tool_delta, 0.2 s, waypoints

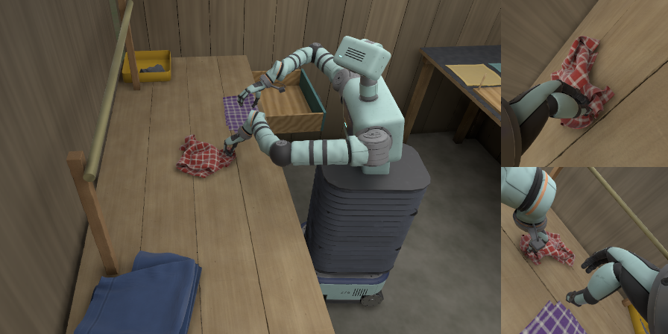R 20 934 1497, -31 94 -13, -87 -34 -37, 50, tips 13 8 105, 17 71 105, 3 71 105. L -44 1079 1326, 0 100 0, 99 0 17, 0, tips 14 -43 103, 19 -52 105, 6 -45 104. Base. Camera 1893, 2 66 75, 100 -4 0

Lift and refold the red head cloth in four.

R499500501500500500501t499500500i500501500m500500500 L502501505499500500500t505467478i497524489m499510495 B500500500
